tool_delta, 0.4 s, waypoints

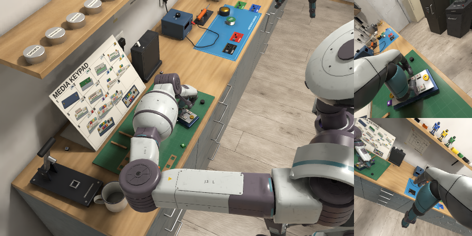R 486 692 1161, 0 100 0, -86 0 51, 119, tips 21 -14 152, 30 130 154, 6 130 155. L 50 1055 930, -3 100 -4, -60 -5 -80, 9, tips 24 -37 133, 26 -78 135, 9 -54 87. Camera 1097, 1 77 64, 100 -1 0

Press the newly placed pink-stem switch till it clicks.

R500500500500500499500t500500500i500500500 L500498494500500500502t500501500i500498500m500500506
